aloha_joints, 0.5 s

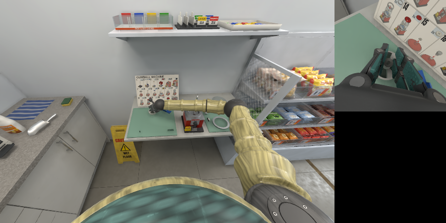R joints 74 37 86 95 35 47 61, 913 -66 60, 68 23 -69, 33 -95 0, 20. Torso joints 769. Base. Head -14 44. Camera 131 -20 761, 70 -17 -70, -24 -97 0
[1.285, 0.646, 1.507, 1.655, 0.619, 0.823, 1.056, 0.18, 0.769, 0.000, 0.000, 0.000, -0.242, 0.768]

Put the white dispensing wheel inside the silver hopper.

[1.411, 0.700, 1.545, 1.767, 0.766, 0.975, 1.039, 0.09, 0.768, 0.000, 0.000, 0.000, -0.242, 0.768]
